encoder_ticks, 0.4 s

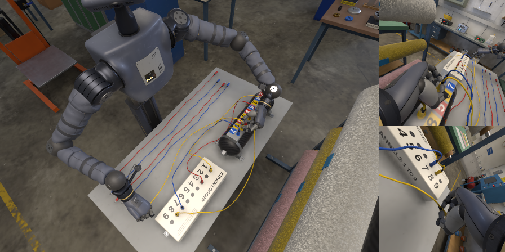R joints -30 46 15 121 26 -55 2, 391 -444 97, 6 -32 -95, 98 18 0, 1, tips 17 34 106, 18 57 108, 6 44 64, -10 41 58, -21 41 52. L joints 56 46 -74 74 137 -58 -24, 513 127 184, -55 -61 -57, -74 67 -1, 0, tips 18 -35 106, 19 -56 109, 7 -45 63, -10 -43 56, -22 -42 51. Torso joints 818. Base. Camera 661 -359 978, -38 37 -85, 78 63 -8
1706,2572,2213,3419,2348,1424,2074,1,17,34,106,18,57,108,6,44,64,-10,41,58,-21,41,52,2686,2567,1207,2895,3607,1387,1775,0,18,-35,106,19,-56,109,7,-45,63,-10,-43,56,-22,-42,51,818,0,0,2048

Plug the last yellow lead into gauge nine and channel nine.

1774,2679,2256,3372,2681,1374,2049,0,19,41,103,20,50,104,6,45,63,-11,42,56,-21,41,52,2686,2566,1206,2891,3606,1385,1774,0,21,-58,91,23,-36,93,7,-45,63,-10,-43,56,-22,-42,51,818,0,0,2048
